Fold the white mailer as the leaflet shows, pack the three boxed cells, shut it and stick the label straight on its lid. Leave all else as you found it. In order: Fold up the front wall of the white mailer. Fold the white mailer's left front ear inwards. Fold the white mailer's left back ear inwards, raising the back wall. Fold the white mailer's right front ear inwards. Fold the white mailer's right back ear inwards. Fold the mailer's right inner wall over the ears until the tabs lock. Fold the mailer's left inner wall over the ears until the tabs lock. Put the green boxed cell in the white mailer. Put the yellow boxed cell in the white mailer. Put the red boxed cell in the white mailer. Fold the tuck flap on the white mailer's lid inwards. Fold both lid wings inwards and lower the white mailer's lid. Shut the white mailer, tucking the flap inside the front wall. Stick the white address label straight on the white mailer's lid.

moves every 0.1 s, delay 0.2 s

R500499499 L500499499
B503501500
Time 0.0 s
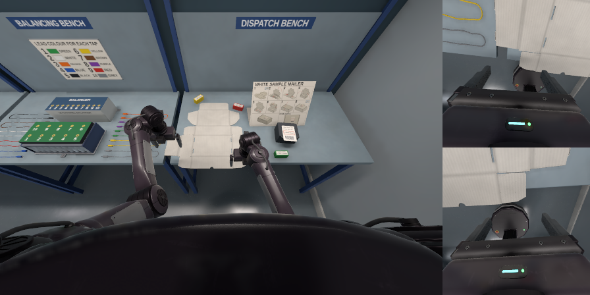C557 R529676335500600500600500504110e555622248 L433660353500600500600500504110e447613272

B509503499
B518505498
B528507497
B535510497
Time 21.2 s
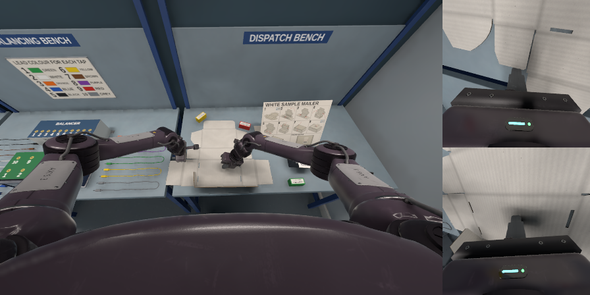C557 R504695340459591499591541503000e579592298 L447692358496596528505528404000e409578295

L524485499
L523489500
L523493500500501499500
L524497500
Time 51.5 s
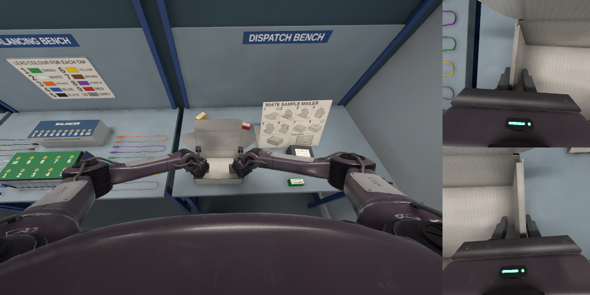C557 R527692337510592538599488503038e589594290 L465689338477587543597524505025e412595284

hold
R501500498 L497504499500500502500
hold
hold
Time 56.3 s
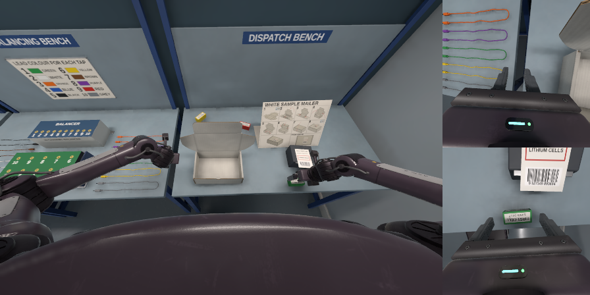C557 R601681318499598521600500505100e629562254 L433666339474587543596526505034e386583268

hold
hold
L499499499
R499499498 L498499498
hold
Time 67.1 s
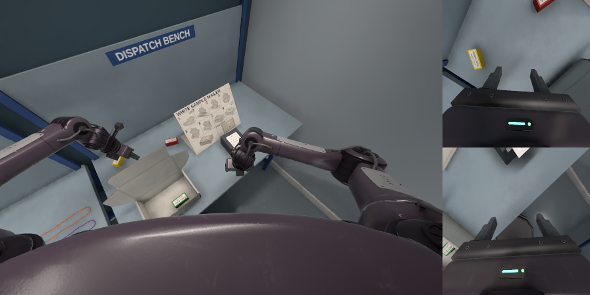C557 R520667324500598521600500502087e591590292 L390659338499598521595507470062e374564252

hold
hold
hold
hold
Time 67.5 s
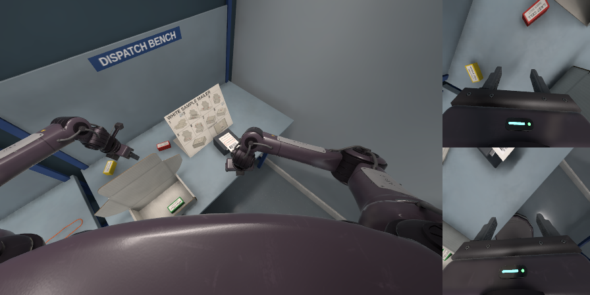C557 R520667324500598521600500502087e592590291 L390659338499598521595507470062e374564255

hold
hold
hold
hold
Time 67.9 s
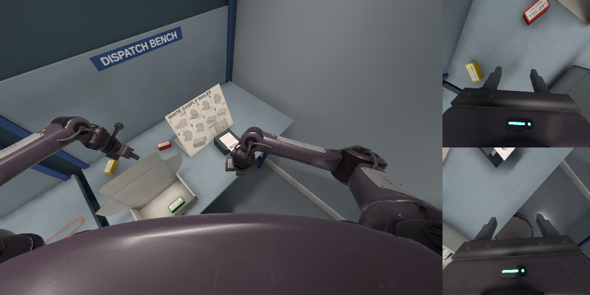C557 R520666324500598521600500502087e592590292 L390659338500598521595507470062e375564256

hold
L489504499501498499500
L477510499503495499500
L467515500504493498500
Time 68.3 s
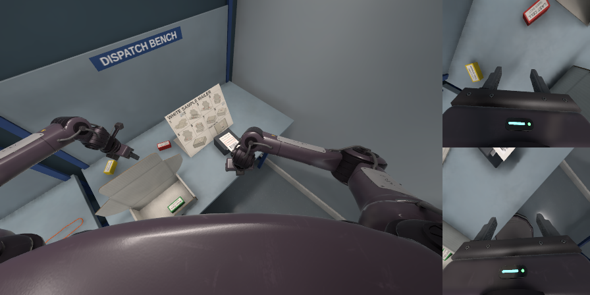C557 R520666324500598521600500502087e592590292 L390659338500598521595507470062e374564255

L462518500504492498500
L460518500505491498500
L460517500505491498500
L459517499505491498500
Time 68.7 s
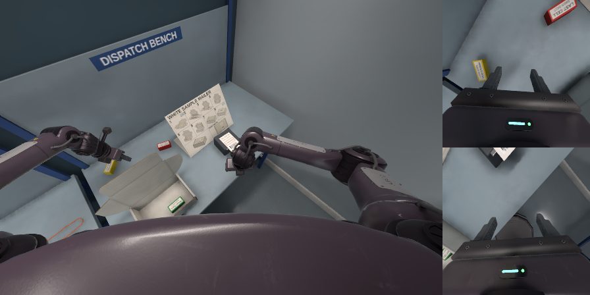C557 R520666324500598521600500502087e592590292 L374666339500596526598505482062e374565253

L460518500505491498500
L461517500505492498500
L464515499504492498500
L470512499503493499500
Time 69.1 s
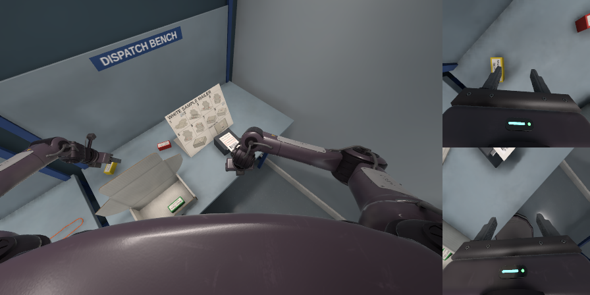C557 R520666324500598521600500502087e592590292 L356675339500594533600502495062e375569254

L479509499503495500500
L489504499
hold
hold
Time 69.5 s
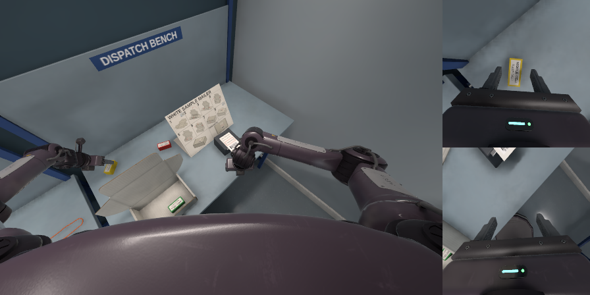C557 R520667324500598521600500502087e593590292 L344680339498593537600500504062e379574258

hold
L502514499500500500500
L502529499500500500466
L503532499500501500500
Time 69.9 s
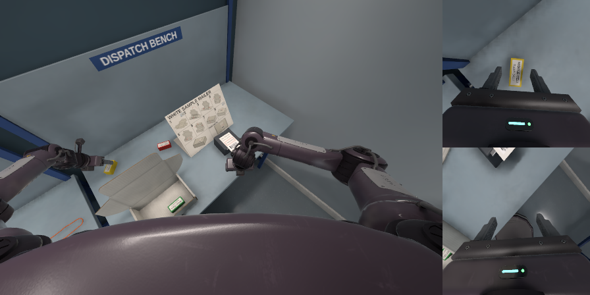C557 R520666324500598521600500502087e592590292 L343681339498593538600501504062e379575259

L502525499
L502512499
hold
hold
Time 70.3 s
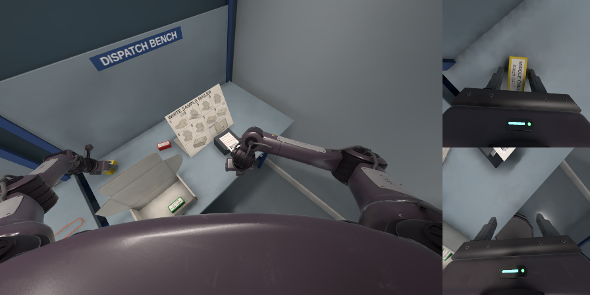C557 R520667324500598521600500502087e593590291 L344694339499593537600500503045e389584268

hold
hold
L502497498500500500493
L503497498500500500504
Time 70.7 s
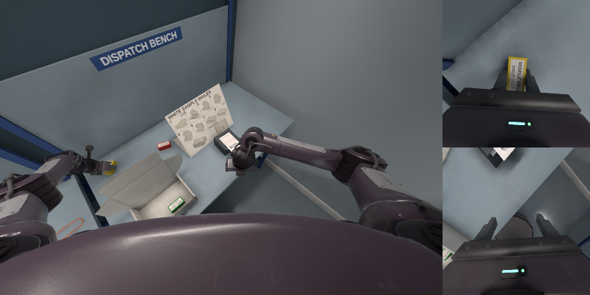C557 R520666324500598521600500502087e593590292 L343695339499593537600500503034e390585270

hold
hold
hold
L502498498
hold
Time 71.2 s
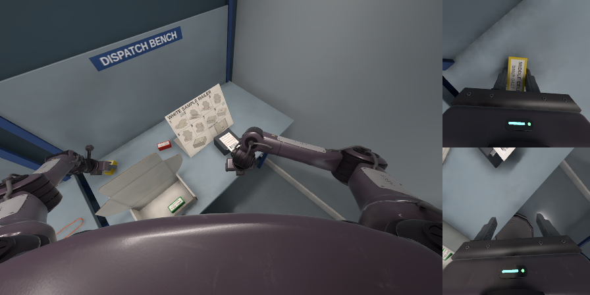C557 R520667324500598521600500502087e592590291 L343694339499593537600500503034e390585270

hold
hold
hold
hold
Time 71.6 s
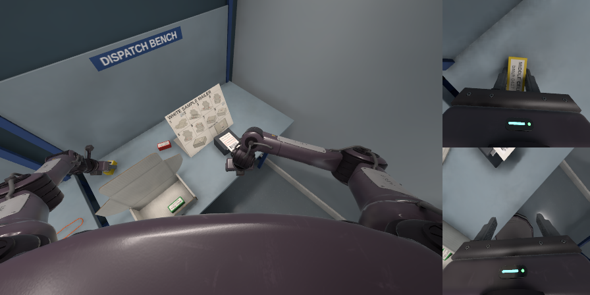C557 R520667324500598521600500502087e592590292 L343695339499593537600500503034e390585270

L503496497
L504496497
hold
hold
hold
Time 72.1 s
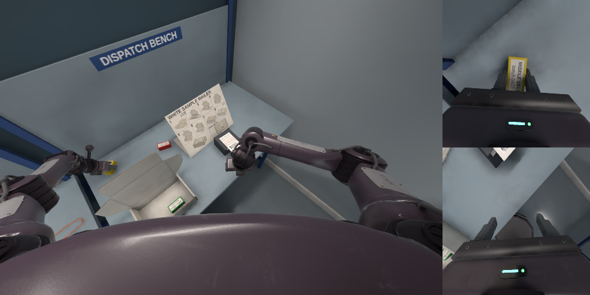C557 R520667324500598521600500502087e592590292 L344694339499593537600500503034e389585269

R514499500 L502481498
R526499500 L502464498500499500500e472473474
R534499499 L500451496500494500500
R537500498 L502450497501489500500
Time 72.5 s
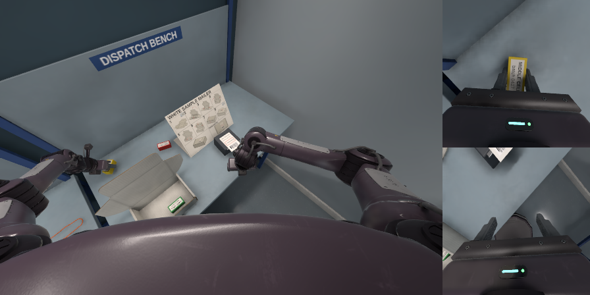C557 R524666324500598521600500501087e595589290 L344689339498593537600500504034e386583265

R533499500 L500453498501485500500
R525499501 L500459499500482500500
R513500501 L499463500500482500500
L499465500500483500500
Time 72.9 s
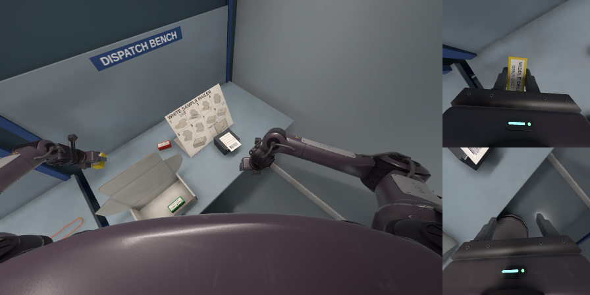C557 R538666325500598521600500502087e606585284 L343669339491593537597501522034e375569253

L498470499500485499500
L500476498500489499500
L501486498500494500500
hold
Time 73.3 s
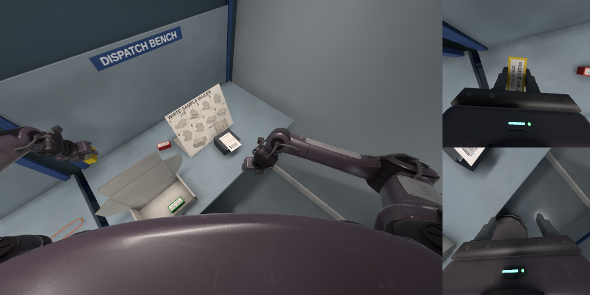C557 R540666325500598521600500502087e608583282 L343656338483593533589500545034e373562248

hold
hold
hold
hold
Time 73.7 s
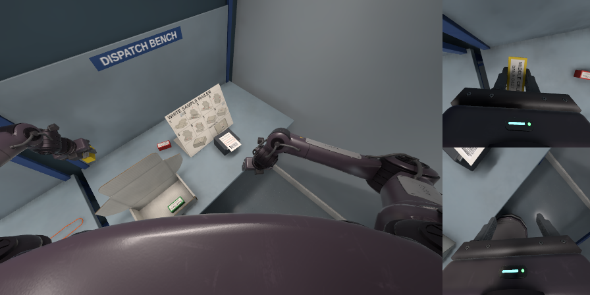C557 R540666325500598521600500502087e608583282 L343654338482593533588500548034e372561248

hold
L501499499
L500499499
hold
hold
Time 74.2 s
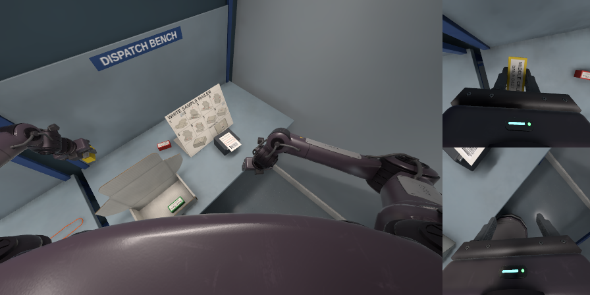C557 R540666325500598521600500502087e608583282 L342654339482593533588500548034e372561248

hold
B500496504
B499485516
B498470532
R505500498 B498457545
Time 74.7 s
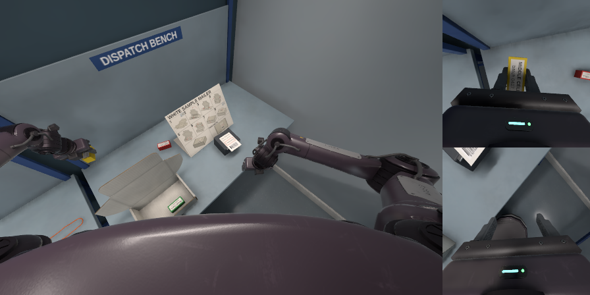C557 R540666325500598521600500502087e609583282 L343654339482593533588500548034e373561248

B498449553
B498448554
B498452549
B499463539
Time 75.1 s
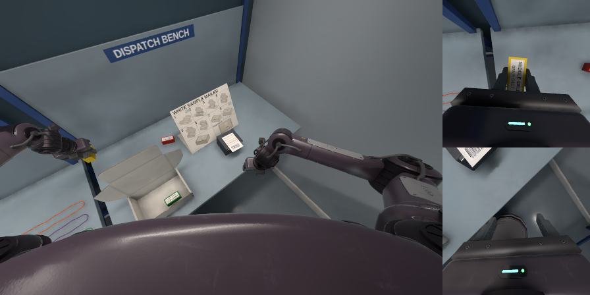C557 R541666325500598521600500501087e611583282 L344654339482593533588500548034e374561248

B499477525
hold
hold
hold
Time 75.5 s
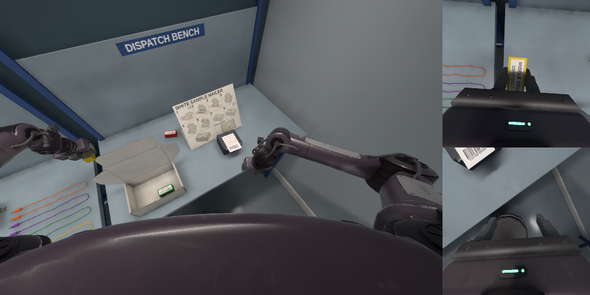C557 R538667326499598521600501502087e605584283 L341653339481593533588501548034e370562249

hold
hold
hold
hold
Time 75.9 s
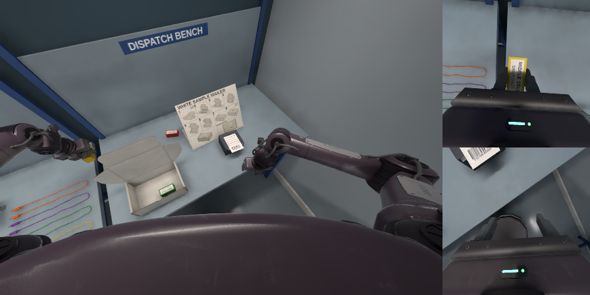C557 R540666325500598521600500502087e610584282 L343655339482593533588500548034e374561248

hold
hold
hold
L505494483
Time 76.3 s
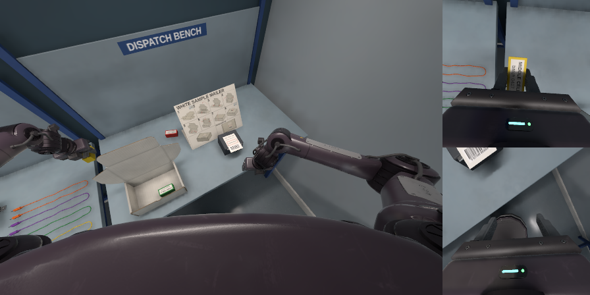C557 R539666325500598521600500502087e608583282 L342654339482593533588500548034e372561248

L511488466
L514484455
L516484450
L516485447
